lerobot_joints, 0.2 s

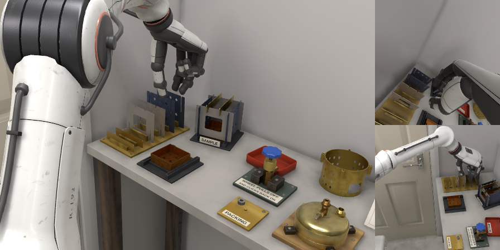R joints -37 23 72 -41 65 26, 661 383 148, -1 2 -100, 100 3 -1, 36, tips 21 37 177, 34 94 178, 9 94 178, -14 57 94, -30 56 85. Torso joints 270. Base. Camera -27 -287 523, 67 59 -45, 68 -73 5
{"j1.pos": -36.7, "j2.pos": 23.0, "j3.pos": 72.2, "j4.pos": -40.7, "j5.pos": 64.7, "j6.pos": 25.9, "grip.pos": 26, "thumb_x.pos": 21.5, "thumb_y.pos": 36.9, "thumb_z.pos": 176.7, "index_x.pos": 33.8, "index_y.pos": 94.1, "index_z.pos": 178.2, "middle_x.pos": 8.6, "middle_y.pos": 94.0, "middle_z.pos": 178.3, "ring_x.pos": -13.9, "ring_y.pos": 57.2, "ring_z.pos": 93.5, "little_x.pos": -30.2, "little_y.pos": 55.7, "little_z.pos": 84.6, "t1.pos": 269.7, "forward.pos": 0.0, "left.pos": 0.0, "turn_left.pos": 0.0}

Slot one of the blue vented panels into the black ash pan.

{"j1.pos": -34.2, "j2.pos": 28.2, "j3.pos": 64.0, "j4.pos": -31.0, "j5.pos": 60.8, "j6.pos": 24.7, "grip.pos": 23, "thumb_x.pos": 21.4, "thumb_y.pos": 40.3, "thumb_z.pos": 175.9, "index_x.pos": 33.8, "index_y.pos": 93.1, "index_z.pos": 178.2, "middle_x.pos": 8.6, "middle_y.pos": 93.0, "middle_z.pos": 178.3, "ring_x.pos": -13.9, "ring_y.pos": 57.2, "ring_z.pos": 94.5, "little_x.pos": -30.2, "little_y.pos": 54.7, "little_z.pos": 84.6, "t1.pos": 269.7, "forward.pos": 0.0, "left.pos": 0.0, "turn_left.pos": 0.0}
